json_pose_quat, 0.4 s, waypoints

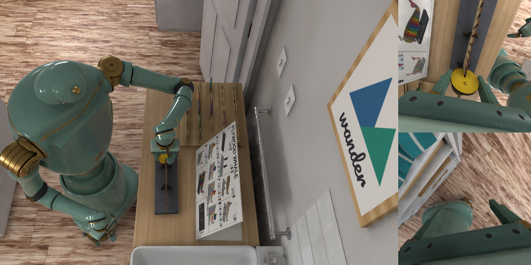R 320 -221 610, 0 0 -100, 0 -100 0, 110. L 434 119 937, -2 -1 -100, -82 -57 2, 57. Base. Camera 842 -410 2200, -24 48 -85, 85 52 5
{"right": {"position": [0.320, -0.221, 0.610], "rotation": [0.001, 1.000, 0.000, 0.000], "gripper": 0.110}, "left": {"position": [0.434, 0.119, 0.937], "rotation": [0.007, 0.885, -0.466, -0.006], "gripper": 0.057}, "base": [0.000, 0.000, 0.000]}

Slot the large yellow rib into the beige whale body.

{"left": {"position": [0.434, 0.119, 0.895], "rotation": [0.007, 0.885, -0.466, -0.004], "gripper": 0.049}}
